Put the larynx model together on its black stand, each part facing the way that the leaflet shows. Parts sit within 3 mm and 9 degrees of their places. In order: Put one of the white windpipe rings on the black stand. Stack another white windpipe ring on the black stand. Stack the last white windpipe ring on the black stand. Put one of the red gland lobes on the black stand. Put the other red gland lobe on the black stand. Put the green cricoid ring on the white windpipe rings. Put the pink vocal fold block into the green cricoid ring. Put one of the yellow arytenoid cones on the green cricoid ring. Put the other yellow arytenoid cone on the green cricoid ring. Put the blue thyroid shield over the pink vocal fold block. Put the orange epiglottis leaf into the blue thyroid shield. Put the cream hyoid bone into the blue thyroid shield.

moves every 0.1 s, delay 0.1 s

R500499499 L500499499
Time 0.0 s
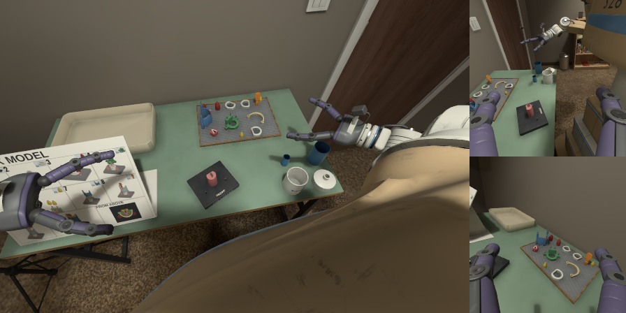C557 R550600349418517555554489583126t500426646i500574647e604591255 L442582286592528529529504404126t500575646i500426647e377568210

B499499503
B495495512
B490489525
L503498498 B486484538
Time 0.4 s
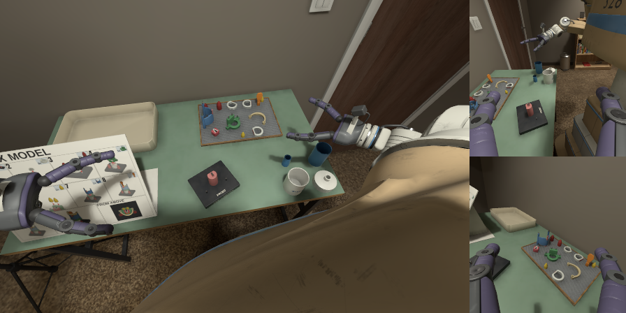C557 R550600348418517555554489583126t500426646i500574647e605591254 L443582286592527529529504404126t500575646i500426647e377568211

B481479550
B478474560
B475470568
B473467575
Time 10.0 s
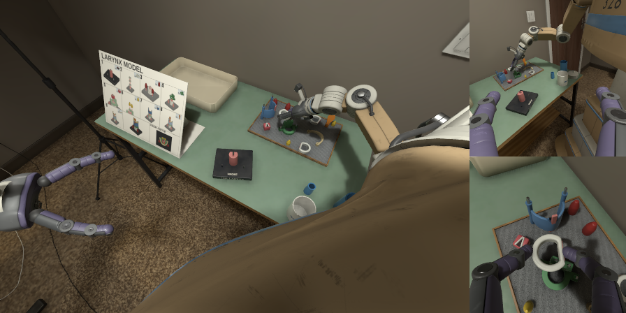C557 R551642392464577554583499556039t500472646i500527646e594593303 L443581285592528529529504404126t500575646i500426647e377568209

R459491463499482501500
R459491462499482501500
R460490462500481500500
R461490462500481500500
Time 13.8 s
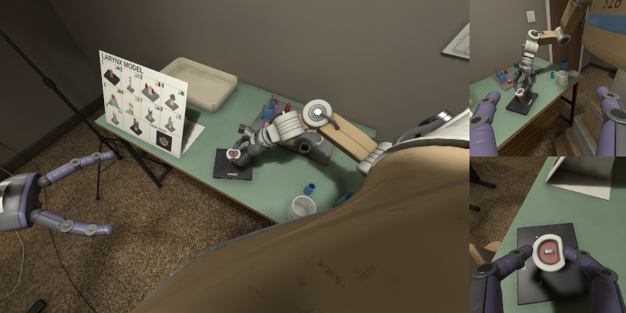C557 R501644346437577513521501598039t500472646i500527646e589595304 L443582285592528529529504404126t500575646i500426647e377569209

R501505499
R501504499
R500504499
R500505499
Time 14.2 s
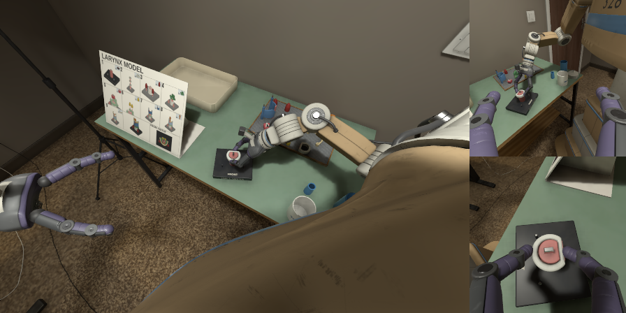C557 R501647346437577513521501598039t500472646i500527646e588596303 L443582285592528529529504404126t500575646i500426647e377569209

R501505499
R501504499
R500504499
R500505499
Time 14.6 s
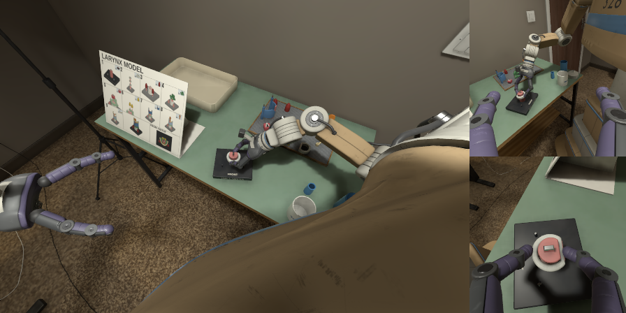C557 R501649346437577513521501598039t500472646i500527646e588597303 L443582285592528529529504404126t500575646i500426647e377569209

R501505499
R501504499
R500504499
R500505499
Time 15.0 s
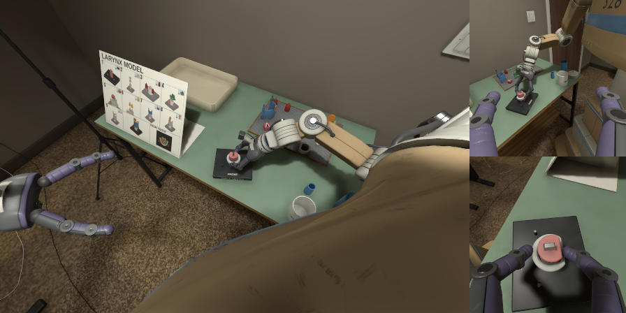C557 R501652346437576513520501598039t500472646i500527646e588597302 L443582285592528529529504404126t500575646i500426647e377569209

R500505499
R501504499
R501504499
R500505499
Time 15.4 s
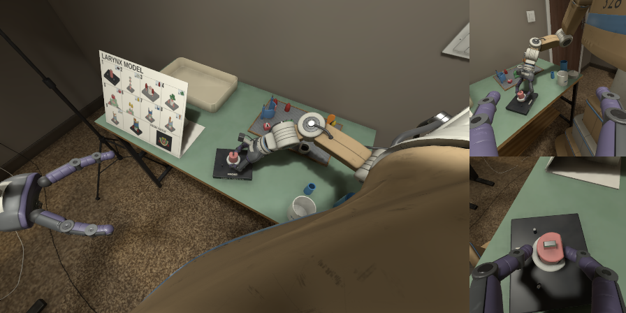C557 R501654346437576513521501598039t500472646i500527646e587598301 L443582285592528529529504404126t500575646i500426647e377569209

R500505499
R500504499
R501503499
R501502499
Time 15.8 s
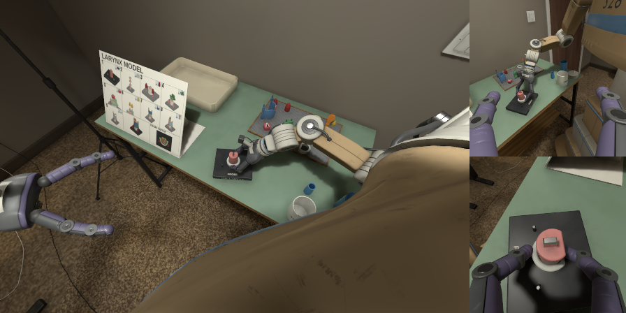C557 R501657346437576513521501598039t500472646i500527646e587598300 L443582285592528529529504404126t500575646i500426647e377569209

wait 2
Rt500511497i500484496
R500498499t500504499i500494499
Rt500499500i500501500
Rt500497500i500503500
Rt500495500i500504500
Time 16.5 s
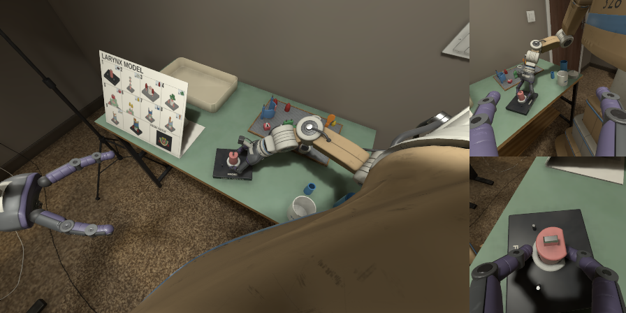C557 R501657346437577513521501598041t500472646i500528647e586598300 L443582285592528529529504404126t500575646i500426647e377569209

Rt500494500i500506500
Ri500504500
Rt500498500
hold
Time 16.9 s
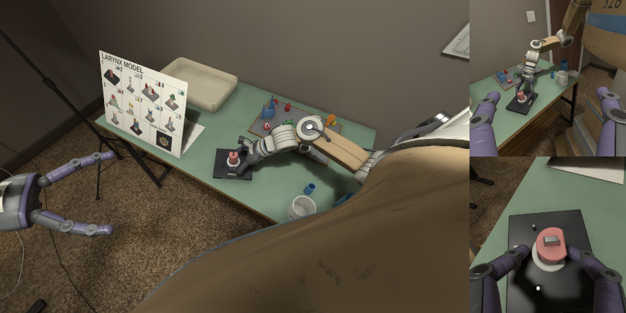C557 R501657346437576513521501598052t500466646i500533647e586598300 L443582285592528529529504404126t500575646i500426647e377569209

hold
R501484499t500498500i500502500
R501470499
R501462500i500502500
R501459501
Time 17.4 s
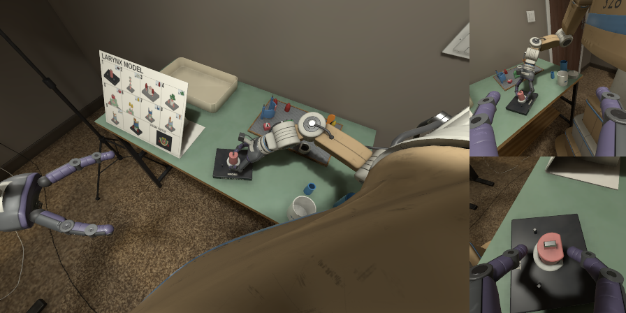C557 R501652345437576513521501598055t500464646i500535647e588597301 L443582285592528529529504404126t500575646i500426647e377569209

R506459504500504500500
R513462509500509500500
R525475518500518501500
R537488527500526501500
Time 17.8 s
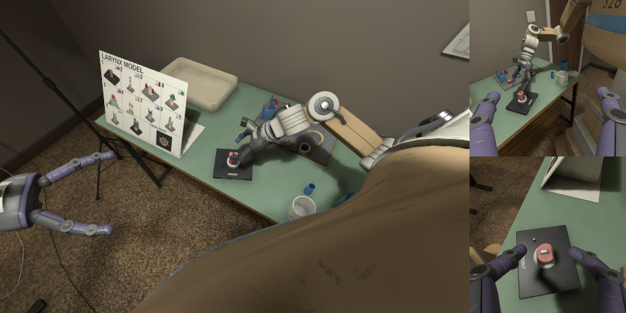C557 R504636348438577517527500596056t500463646i500536647e591593306 L443582285592527529529504404126t500575646i500426647e377569209

R543498531500531502500
R544501532501532501500
R546503533501533501500
R545502532501533500500
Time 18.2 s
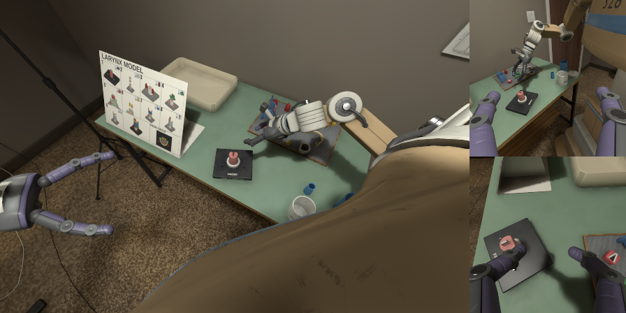C557 R520633361448575540562501578056t500463646i500536647e598592300 L443582285592528529529504404126t500575646i500426647e377569209

R546502532502534500500
R545502530502534500500
R546502529502534500500e484516484
R545502529502533500500e478517487
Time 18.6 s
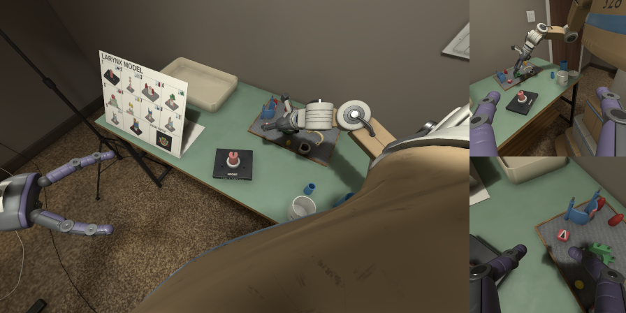C557 R539634375471574561591501542056t500463646i500536647e599595292 L443582285592528529529504404126t500575646i500426647e377569209

R545503528501534499500e483510497
R545502527501534499500e497497512
R546502526501533499500e506489525
R547502526502533499500e504487532
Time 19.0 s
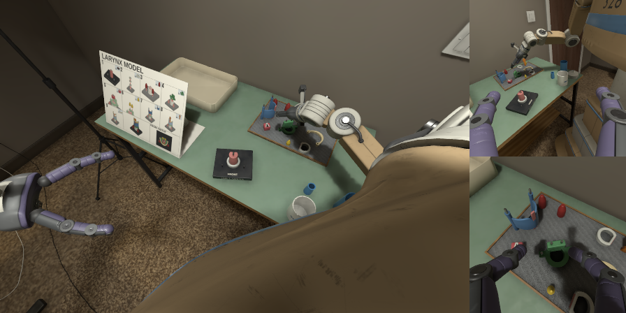C557 R558636387502573568600501496056t500463646i500536647e593599291 L443582285592528529529504404126t500575646i500426647e377569209

R547502526501534499500
R547502525501534498500
R547503525501533498500e483487540
R545507523501532498500e474489538
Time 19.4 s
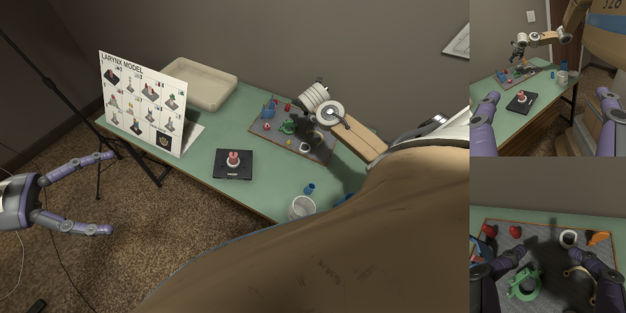C557 R577637398533573560588501452056t500463646i500536647e592594304 L443582285592528529529504404126t500575646i500426647e377569209

R532520516501524499500e468495529
R519532508501514499500e467500518
R508535502
R503531499500502499500
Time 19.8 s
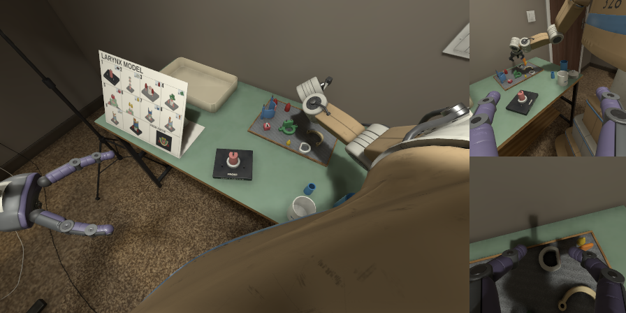C557 R592645405552572547566501425056t500463646i500536647e581592314 L443582285592528529529504404126t500575646i500426647e377569209

R500519498
hold
R499499499
hold
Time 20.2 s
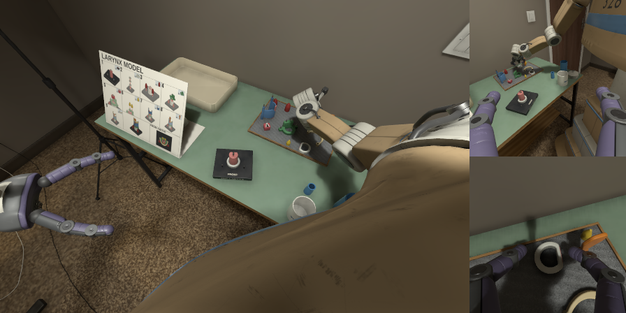C557 R593654405554571545565500424056t500463646i500536647e576592316 L443582285592528529529504404126t500575646i500426647e377569209

R500499499
R500503498
R500508498500499499500
R500511497
R500510498
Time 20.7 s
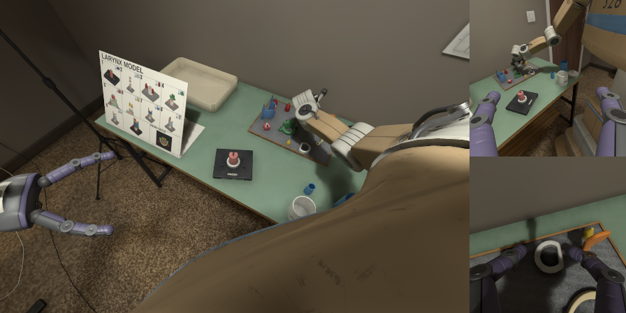C557 R593656405554571546565500424056t500463646i500536647e574593316 L443582285592528529529504404126t500575646i500426647e377569209

R501509498
R501507499e489500503
R500504499e491500502
Re494500501
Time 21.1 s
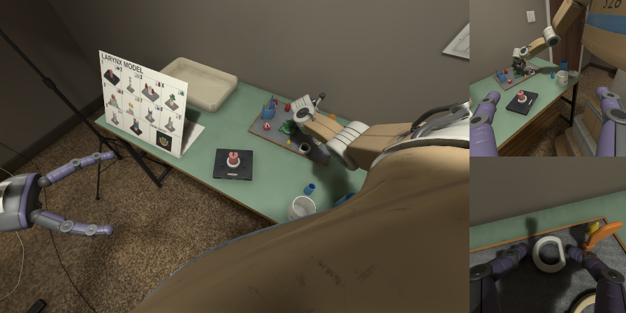C557 R593660405554571546565500424056t500463646i500536647e571593317 L443582285592528529529504404126t500575646i500426647e377569209

hold
hold
R500498498t500505500i500495500
hold
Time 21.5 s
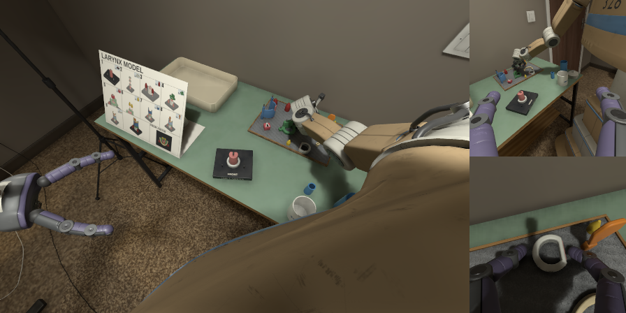C557 R593661405554571546565500424056t500463646i500536647e570593317 L443581285592528529529504404126t500575646i500426647e377568209

Rt500505500i500495500
Rt500505500i500495500
Rt500505500i500495500
Rt500505500i500495500
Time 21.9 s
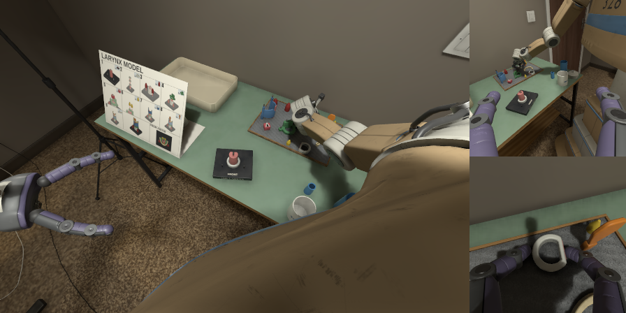C557 R593661405554571546565500424044t500470646i500530647e570593317 L443581285592528529529504404126t500575646i500426647e377568209

Rt500501500i500499500
Rt500505499i500492498
Rt500510497i500484495
Rt500513496i500479493
R500495499t500513496i500481494
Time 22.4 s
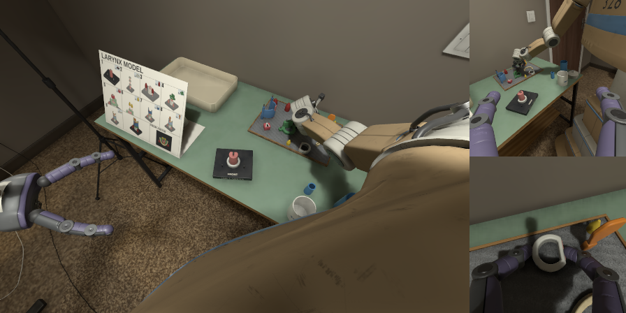C557 R593661405554571546565499424040t500472646i500528646e570593317 L443581285592528529529504404126t500575646i500426647e377568209

R500483499t500514496i500480494
R501469498
R499460497500498500500
R493459494500494500500
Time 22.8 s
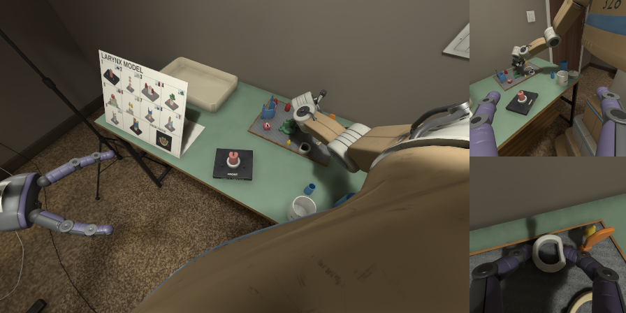C557 R593655405554571546566500424039t500472646i500527646e574593315 L443581285592528529529504404126t500575646i500426647e377568209

R478469487500485500500
R463481479500475500500e527508469
R454490473500468500500e525511461
R453493472500467500500e517511460
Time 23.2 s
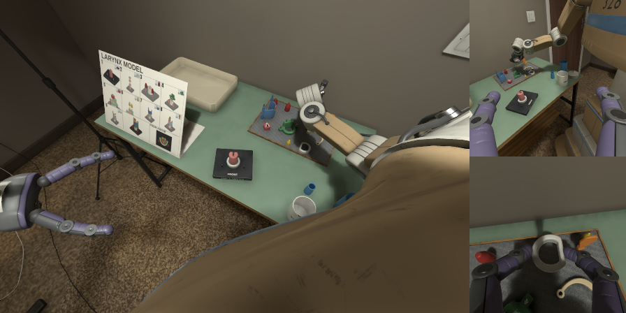C557 R584642401543571556580500440039t500472646i500527646e585596307 L443581285592528529529504404126t500575646i500426647e377569209

R452495471500466500500e510512460
R451495470500465500500e504512460
R452495470501465500500e499511462
R452495470501466501500e496508468
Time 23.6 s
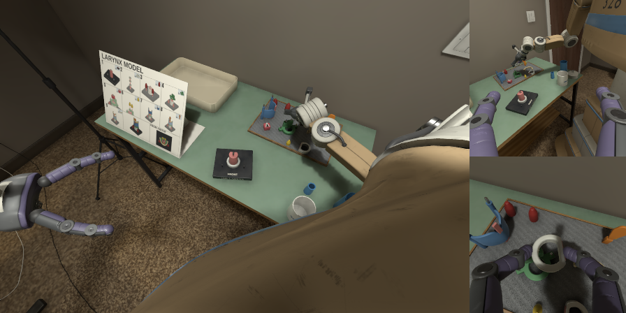C557 R563640390513571569598499482039t500472646i500527646e591600291 L443582285592528529529504404126t500575646i500426647e377569209

R452495468500466501500e497505478
R452495468500465501500e501501490
R452496466500464500500e506498500
R453497466499465501500e508494510
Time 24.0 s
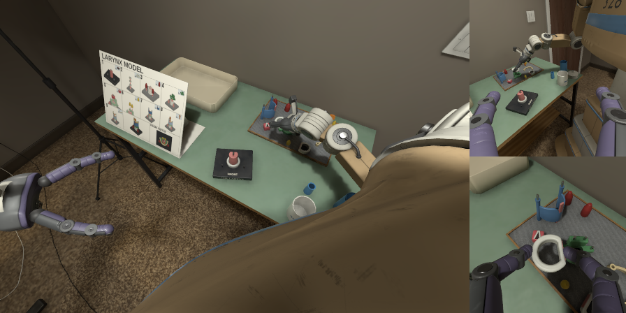C557 R543638378480570568596499529039t500472646i500527646e591602281 L443582285592527529529504404126t500575646i500426647e377569209

R454497465499466501500e508493517
R454496465499466501500e506492523
R454496465499467501500
R455496465498467500500
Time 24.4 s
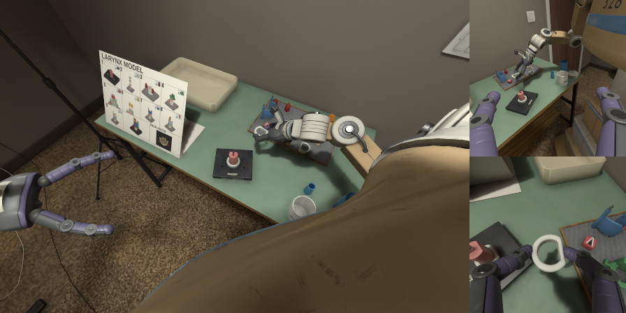C557 R523637363451570551571498570039t500472646i500527646e594600285 L443581285592528529529504404126t500575646i500426647e377568209

R455496464498466500500
R458498466499468500500
R471508475499478501500
R485517486499488501500
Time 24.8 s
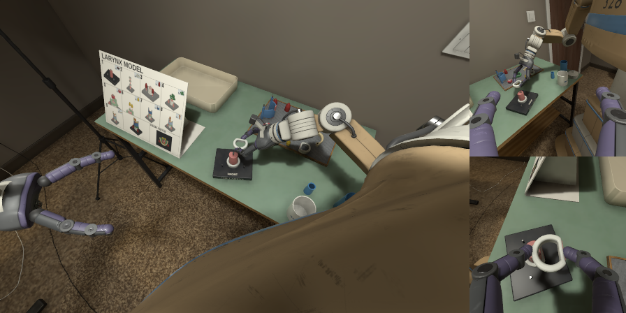C557 R505636349434571524533498594039t500472646i500527646e591598297 L443582285592528529529504404126t500575646i500426647e377569209

R496514494
hold
R500500499
hold
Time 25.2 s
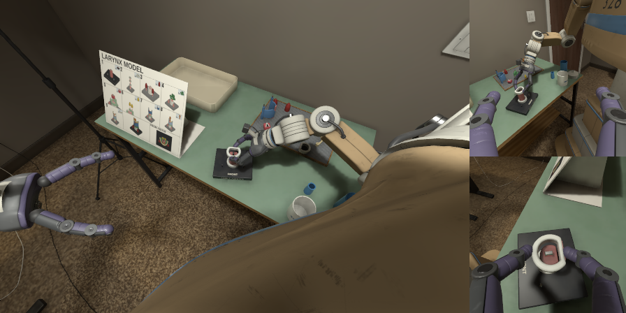C557 R501641345431571517523499597039t500472646i500527646e589599297 L443581285592528529529504404126t500575646i500426647e377569209

hold
R500500500499499500500
R500503500499498500500
R500504500
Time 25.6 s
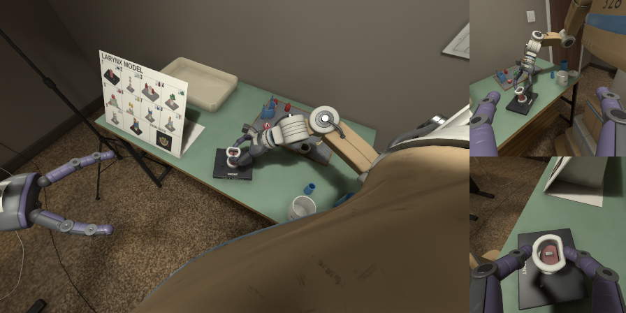C557 R501641346431571516523500597039t500472646i500527646e588599298 L443582285592528529529504404126t500575646i500426647e377569209

R500505499
R501505499
R501505499
R501505499
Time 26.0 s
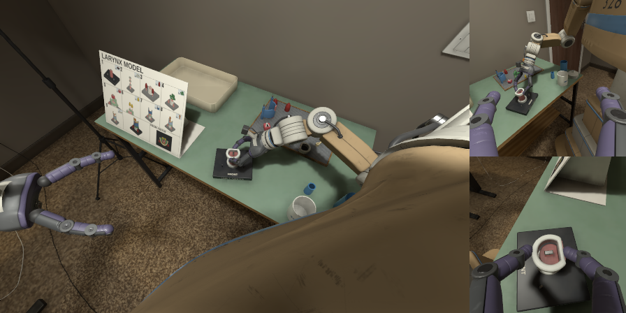C557 R501644346431571515522501598039t500472646i500527646e588599297 L443581285592528529529504404126t500575646i500426647e377569209

R500505499
R500504499
R500504499
R501505499
